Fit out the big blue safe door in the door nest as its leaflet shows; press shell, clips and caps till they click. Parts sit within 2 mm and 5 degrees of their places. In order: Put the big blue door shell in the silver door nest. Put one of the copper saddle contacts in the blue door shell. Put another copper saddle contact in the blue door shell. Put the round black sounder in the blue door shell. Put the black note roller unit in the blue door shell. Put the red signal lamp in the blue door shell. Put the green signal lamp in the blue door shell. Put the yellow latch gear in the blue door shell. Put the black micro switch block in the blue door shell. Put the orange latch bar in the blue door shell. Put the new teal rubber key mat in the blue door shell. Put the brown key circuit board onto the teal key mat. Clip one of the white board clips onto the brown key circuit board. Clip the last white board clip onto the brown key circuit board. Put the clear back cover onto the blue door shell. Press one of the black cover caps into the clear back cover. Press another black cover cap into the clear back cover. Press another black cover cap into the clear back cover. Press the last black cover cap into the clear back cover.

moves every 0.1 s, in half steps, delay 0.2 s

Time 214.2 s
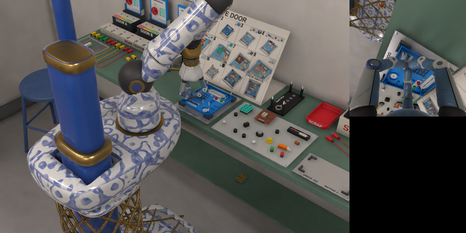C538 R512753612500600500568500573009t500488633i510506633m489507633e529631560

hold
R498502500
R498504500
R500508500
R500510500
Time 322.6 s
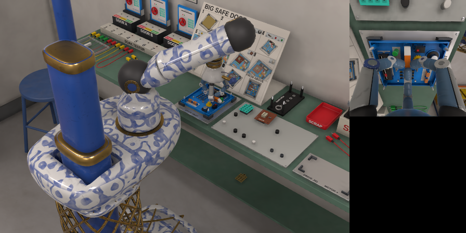C538 R533754611500600500405501470010t500485632i512507633m492505631e544651542

R500508500
R500508500
R500508500
R498506502t500504498m499499500
R498504504t500503498i497496497m498500500
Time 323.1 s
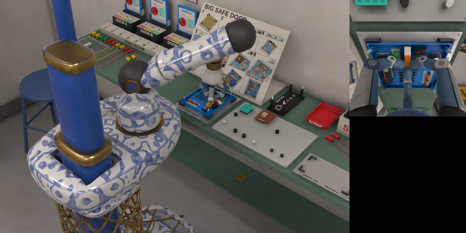C538 R534756611500600500404500471010t500485632i512507633m492505631e544652542

R498504502t500502499i498497498m499500500
R498506500
R500500500m501500500
Rt500503498i497497498m501500499
hold
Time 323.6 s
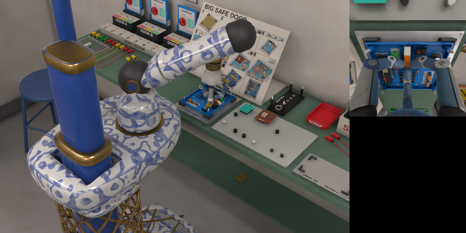C538 R533757611501600500404501471011t500484633i512507632m490505631e545652543

hold
hold
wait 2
R498498500500500502500t500502499i498498499m500500501
Rt500501499i499499499m500500501
R500498500t500499500i501500500m499500500
